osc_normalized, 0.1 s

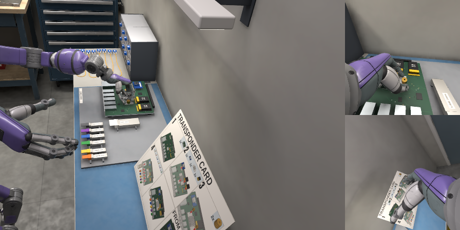R 421 -356 414, 86 43 -27, 35 -89 -30, 96, tips 15 -12 123, 21 106 124, 4 106 125, -13 107 122. L 654 211 52, 19 -57 -80, -95 -32 0, 13, tips 15 -27 125, 15 -67 125, 6 -44 74, -10 -40 66. Base. Camera 487 -845 815, 28 74 -61, 96 -27 11

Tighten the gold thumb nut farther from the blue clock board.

[0.000, 0.000, 0.000, 0.000, 0.000, 0.000, -1.00, 0.000, 0.000, 0.000, 0.000, 0.000, 0.000, 0.000, 0.000, 0.000, 0.000, 0.000, 0.000, 0.001, -0.003, 0.000, 0.000, 0.000, -0.006, 0.88, 0.000, -0.006, 0.000, 0.000, 0.006, 0.000, 0.000, 0.000, 0.000, 0.000, 0.000, 0.000, 0.000, 0.000, 0.000]
